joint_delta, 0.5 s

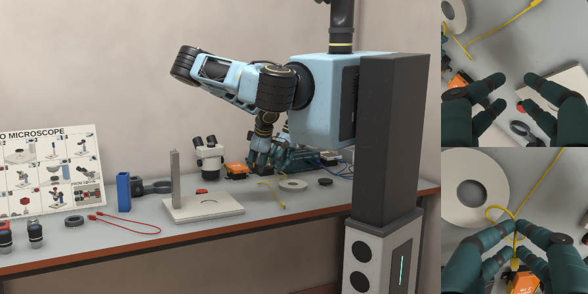R joints 12 39 -17 104 55 -88 -64, 459 -235 83, 12 31 -94, 3 95 32, 0, tips 19 -5 132, 19 8 133, -19 9 131, -19 -9 131. L joints 102 13 -120 120 57 -58 58, 381 -38 151, 37 -21 -91, -39 85 -36, 20, tips 19 18 131, 19 -18 131, -19 -18 131, -19 18 131. Torso joints 751. Base. Camera -658 1071 607, 72 -65 -25, -67 -74 -1

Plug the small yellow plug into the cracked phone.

R579471419439328439668500t500507497i500490495m500493497r500507497 L499500500499499501500499i500500500m500501500r500500500 B500500500
